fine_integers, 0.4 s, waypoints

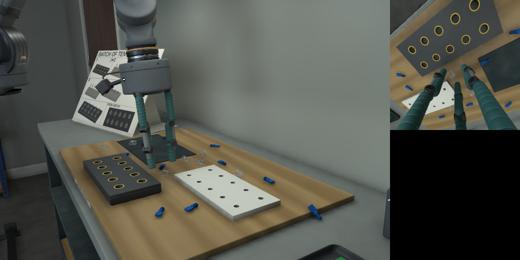R 476 -166 50, 3 -10 -99, -20 97 -11, 44. Base. Camera 223 -794 278, 47 85 -25, 87 -49 -4
47580,-16615,5041,-3196,31009,-1674,4379,0,0,0

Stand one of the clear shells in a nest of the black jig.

47641,-16697,4374,-3708,30966,-1730,3281,0,-2,0
